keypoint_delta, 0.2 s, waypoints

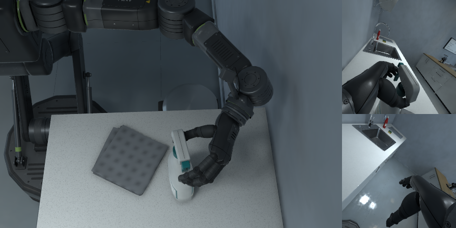R -543 677 403, 0 100 0, 2 0 -100, 96, tips 15 -12 123, 21 106 124, 4 106 125, -13 107 122, -28 104 102. L 0 816 329, -87 46 -19, -15 11 98, 78, tips 15 0 124, 21 -93 125, 4 -93 125, -13 -93 122, -27 -94 107. Camera 1031, -3 88 47, 100 3 0

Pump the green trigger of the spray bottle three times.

R500500501 L500501501503497478496502523t500487500i500512500m500512500r500511500l500512502
